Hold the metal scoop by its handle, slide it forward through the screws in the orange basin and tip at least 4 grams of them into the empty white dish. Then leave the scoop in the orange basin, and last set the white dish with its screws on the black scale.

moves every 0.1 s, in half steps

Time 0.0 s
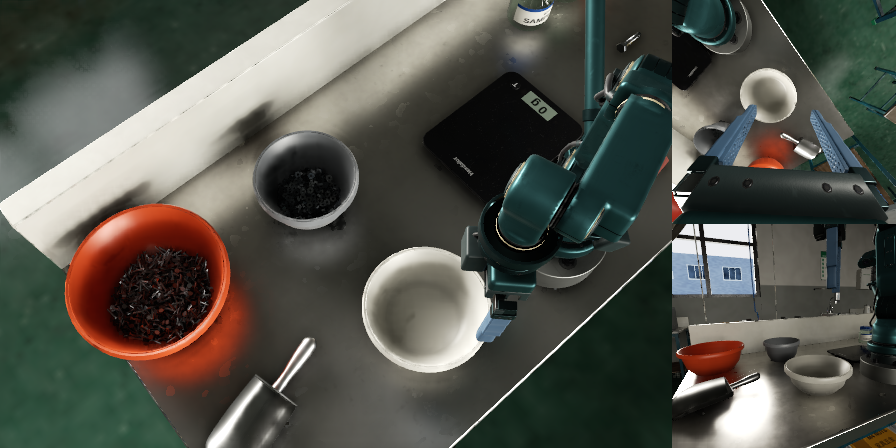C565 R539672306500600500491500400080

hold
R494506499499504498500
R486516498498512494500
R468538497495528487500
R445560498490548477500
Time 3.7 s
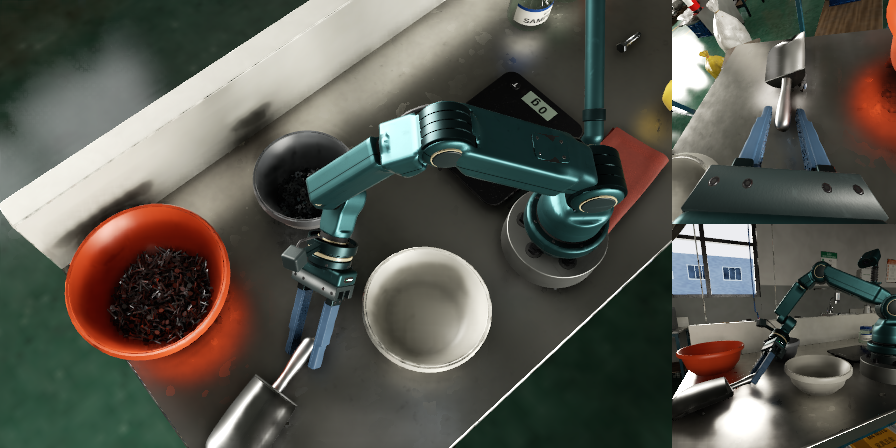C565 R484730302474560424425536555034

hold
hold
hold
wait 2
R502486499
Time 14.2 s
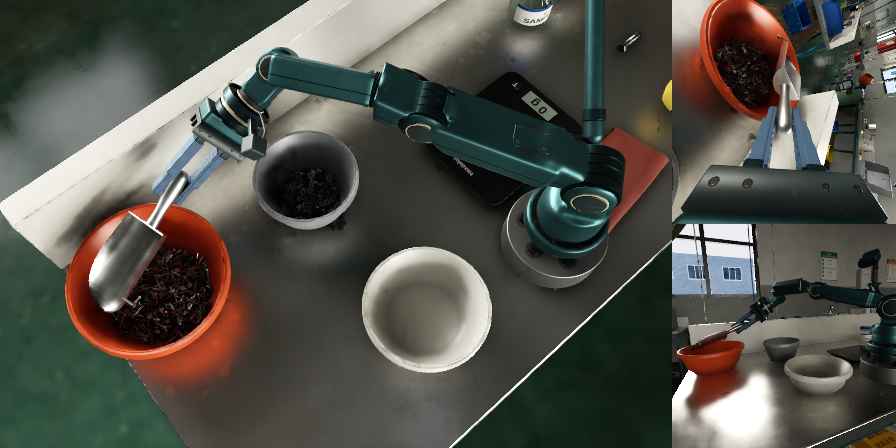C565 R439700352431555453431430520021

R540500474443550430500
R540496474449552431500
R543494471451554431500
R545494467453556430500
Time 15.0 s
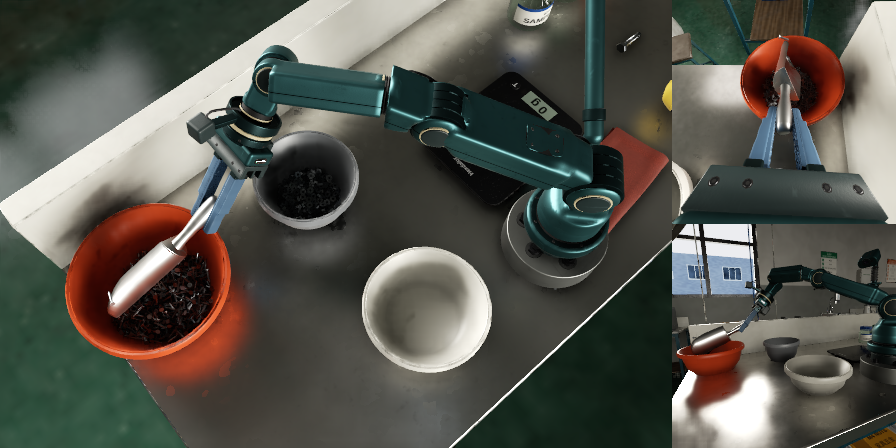C565 R452700342452574453439510578021

R543502464474544447500
R533502474482532461500
hold
R509500493
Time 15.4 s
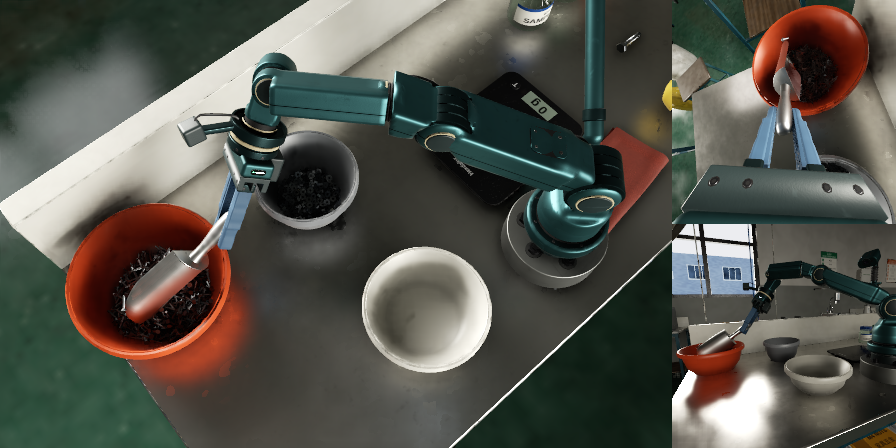C565 R459700336464580452467537587021

hold
hold
hold
hold
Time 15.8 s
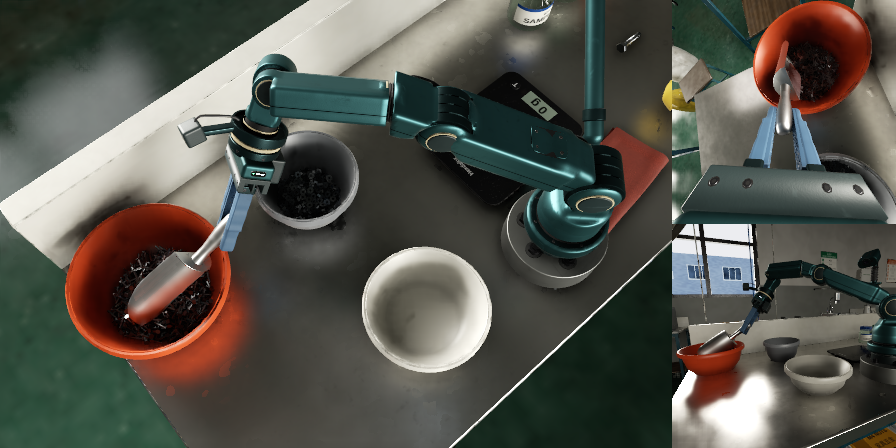C565 R459700335464580452468537587021

hold
hold
hold
R498500501500502500500
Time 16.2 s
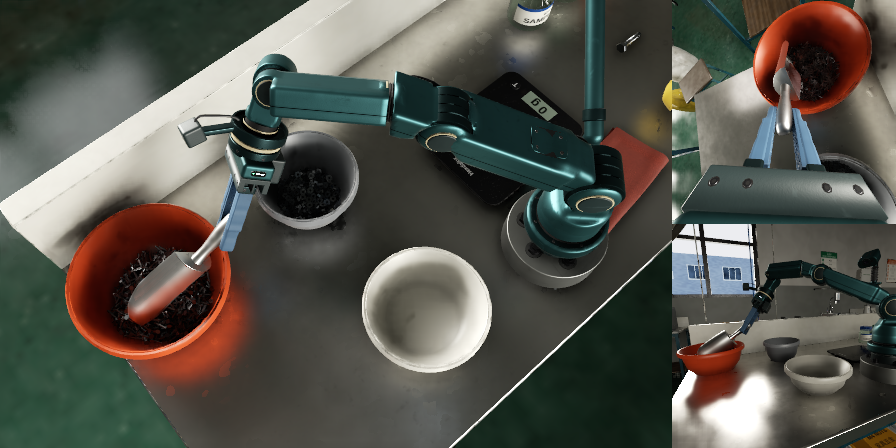C565 R459700335464580452468537587021

hold
hold
hold
hold
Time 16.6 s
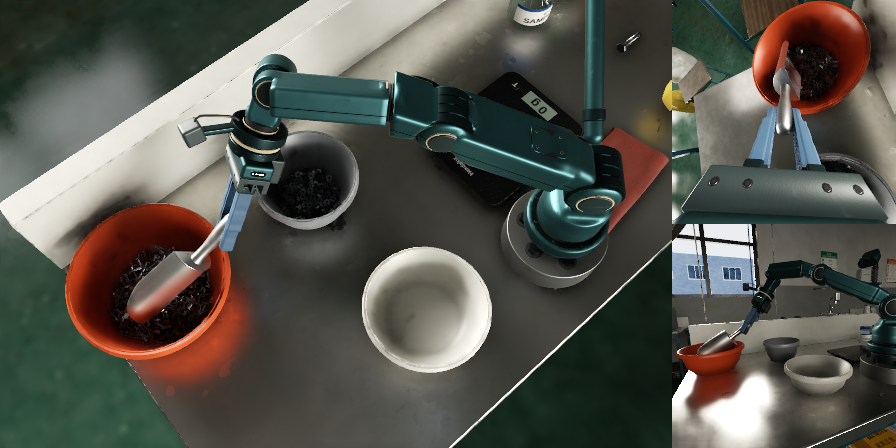C565 R459700336464580453469537587021

hold
hold
hold
hold
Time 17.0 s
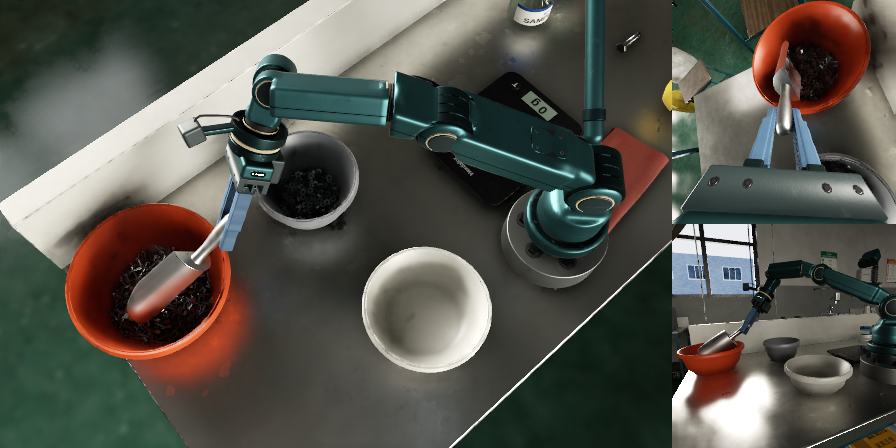C565 R459700336464580453469537587021

hold
hold
hold
hold
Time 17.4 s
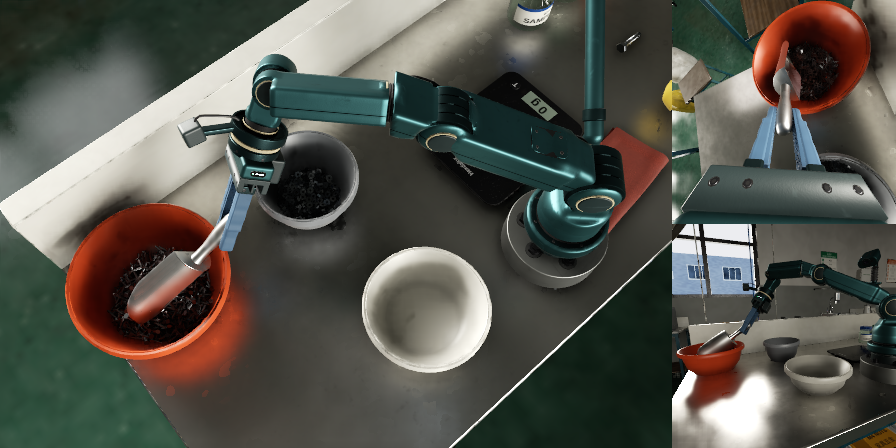C565 R459700336464580453469537587021

hold
hold
hold
hold
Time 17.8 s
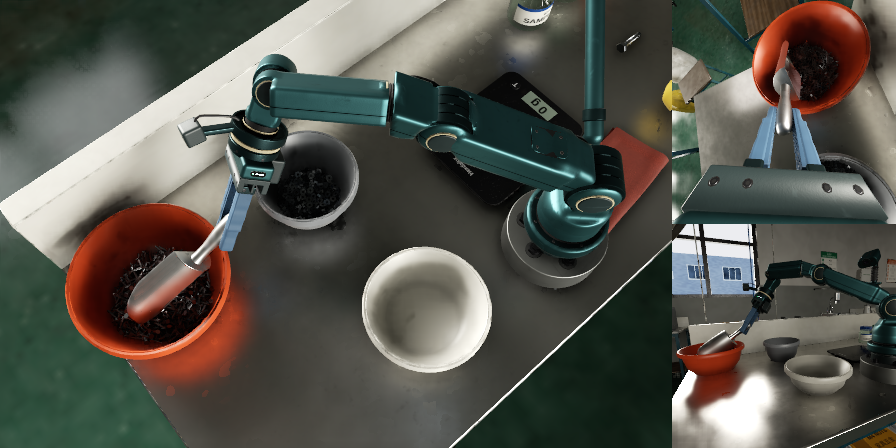C565 R459700336464580453469537587021

hold
hold
hold
hold
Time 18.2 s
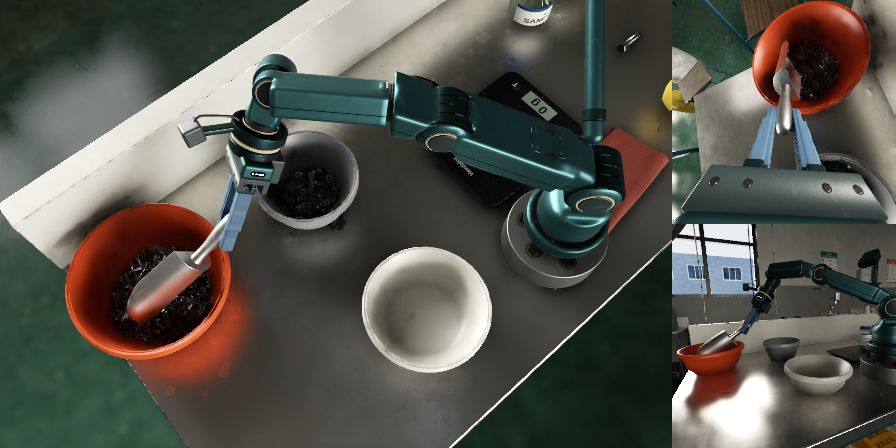C565 R459700336464580453469537587021

hold
hold
hold
hold
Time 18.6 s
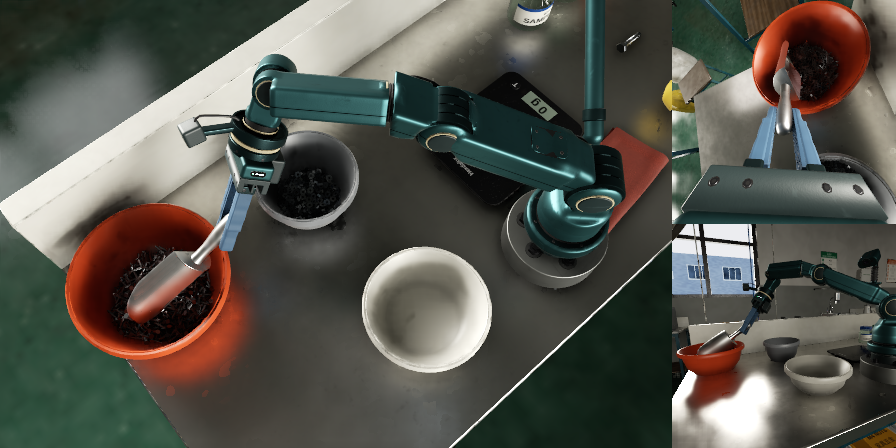C565 R459700336464580453469537587021

hold
hold
hold
hold
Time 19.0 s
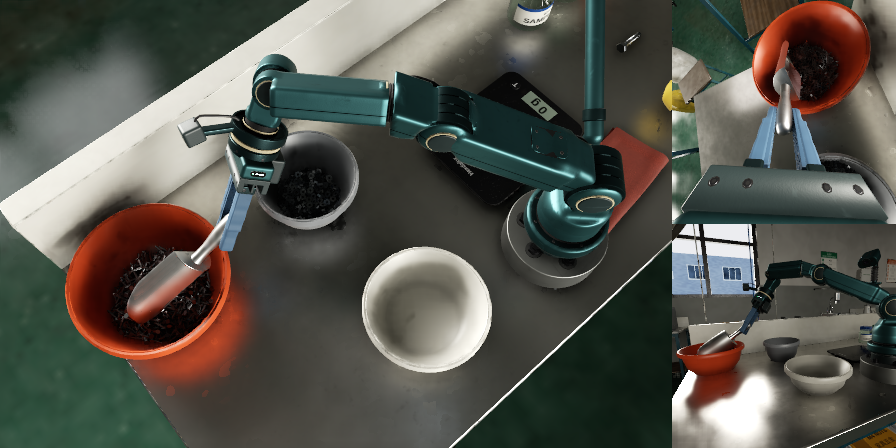C565 R459700336464580453469537587021

hold
hold
hold
hold
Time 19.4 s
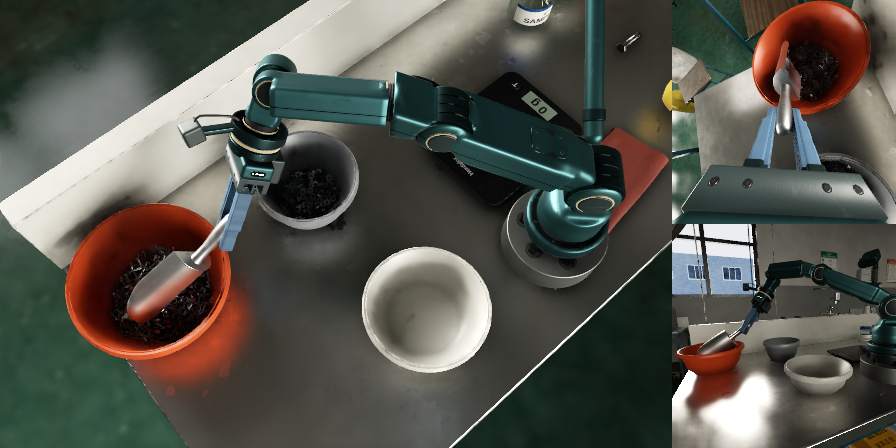C565 R459700336464580453469537587021

hold
hold
hold
hold
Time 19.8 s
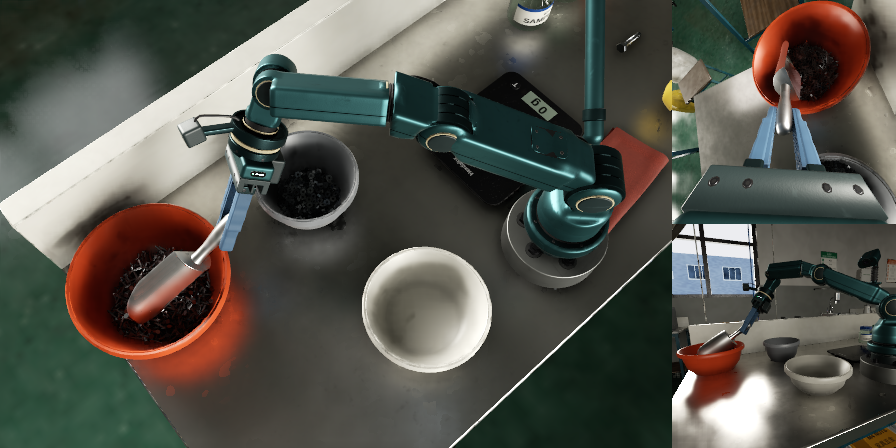C565 R459700336464580453469537587021

hold
hold
hold
hold
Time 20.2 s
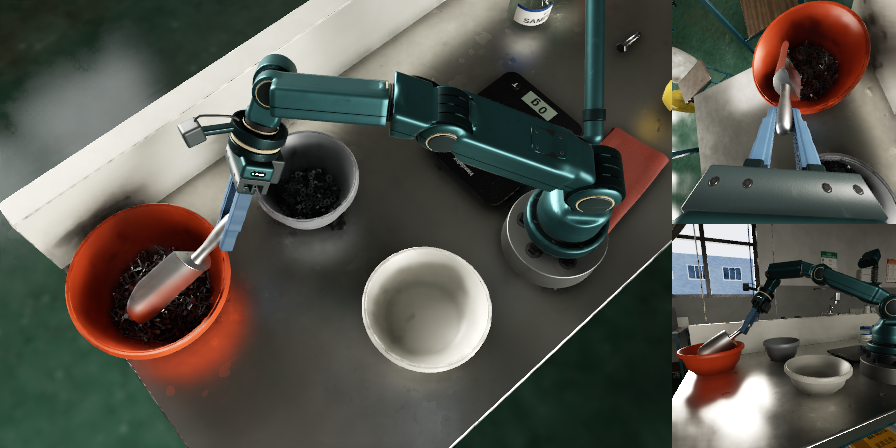C565 R459700336464580453469537587021

hold
hold
hold
hold
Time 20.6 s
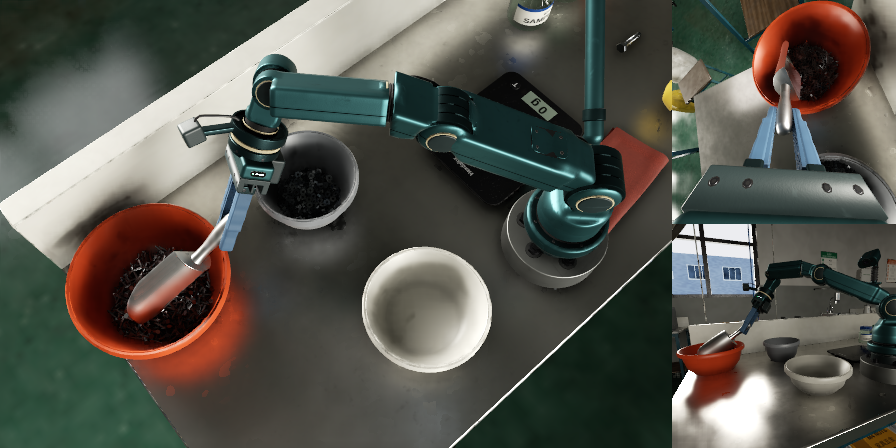C565 R459700336464580453469537587021

hold
hold
hold
hold
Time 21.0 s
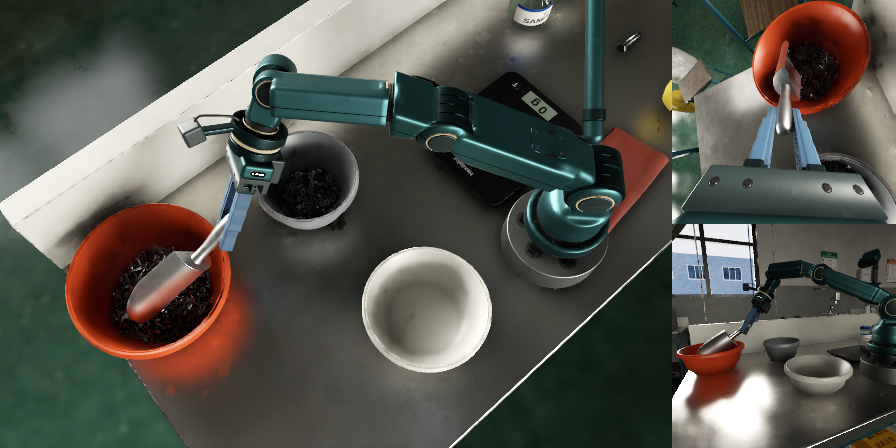C565 R459700336464580453469537587021

hold
hold
hold
hold
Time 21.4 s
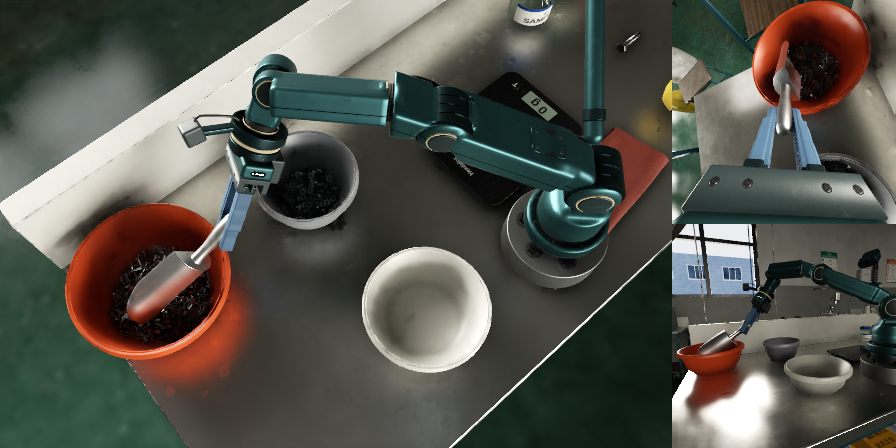C565 R459700336464580453469537587021

hold
hold
hold
hold
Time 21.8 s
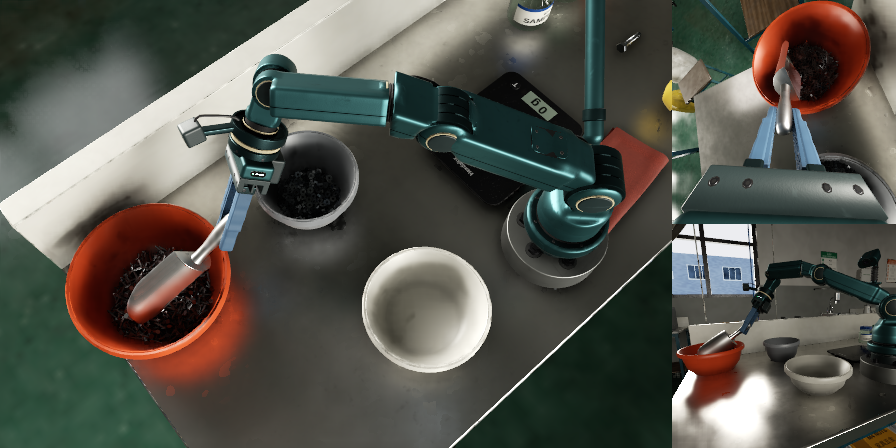C565 R459700336464580453469537587021

hold
hold
hold
hold
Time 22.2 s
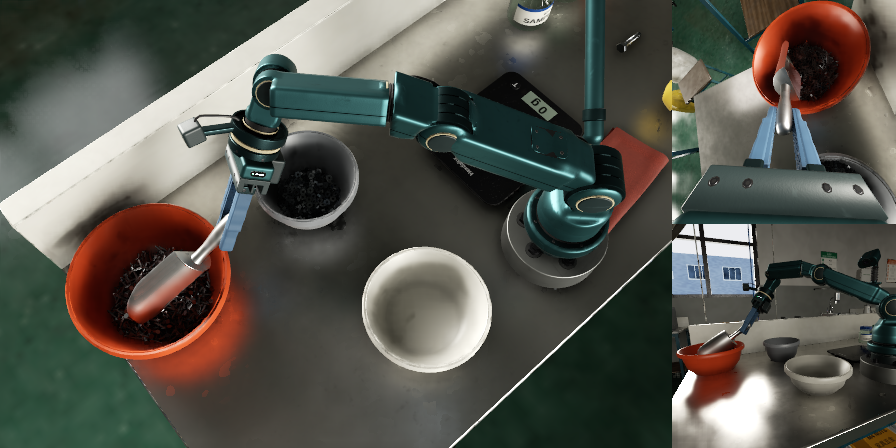C565 R459700336464580453469537587021

hold
hold
hold
hold
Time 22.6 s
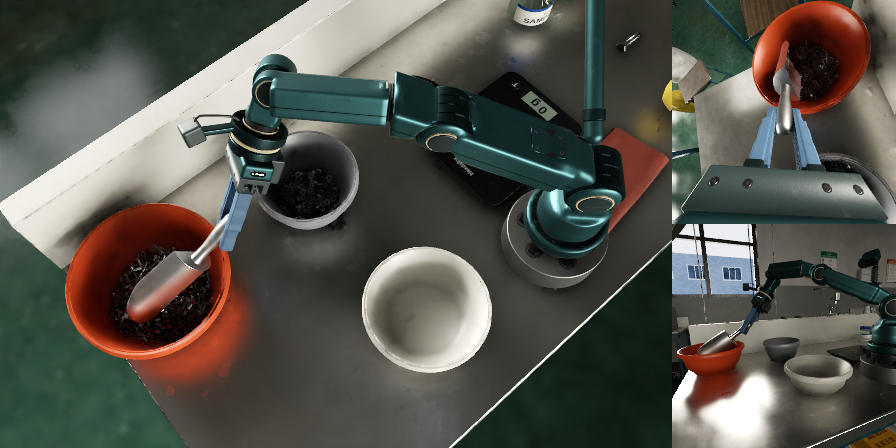C565 R459700336464580453469537587021

hold
hold
hold
hold
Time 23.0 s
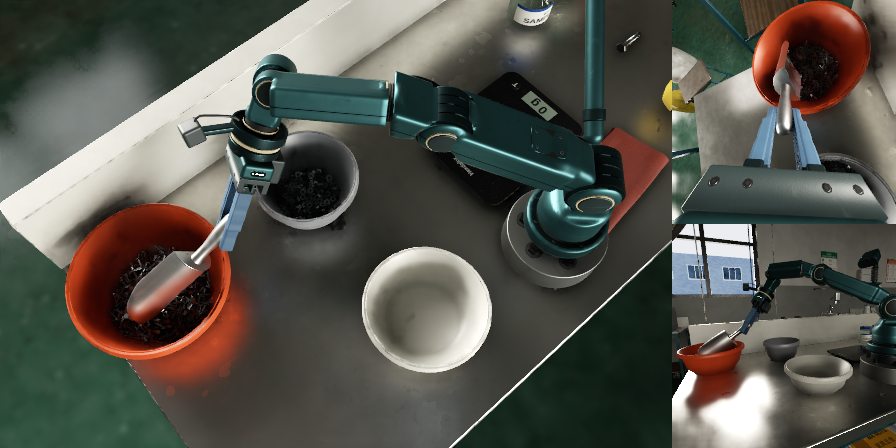C565 R459700336464580453469537587021

hold
hold
hold
hold
